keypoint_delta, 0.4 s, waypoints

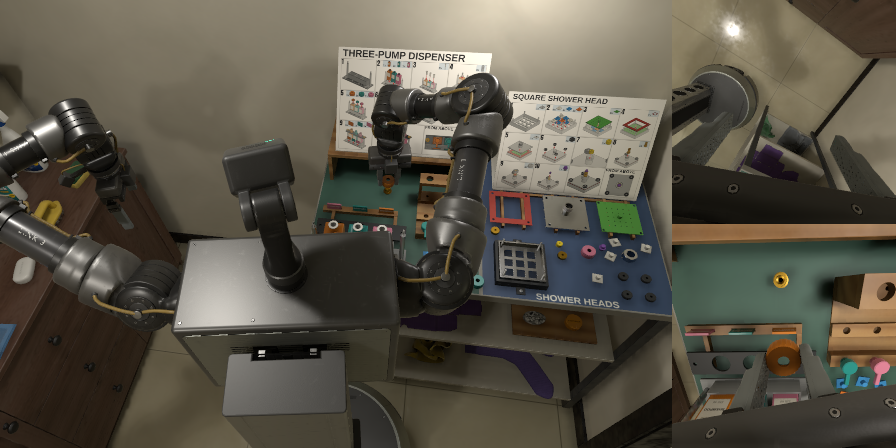R 90 1057 914, -1 100 0, 100 1 5, 35. L -543 891 724, 0 100 0, -17 0 99, 110. Base. Camera 2057, -4 81 59, 100 6 0

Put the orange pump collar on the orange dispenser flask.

R465467467517501469481501532 L501500501 B500500500
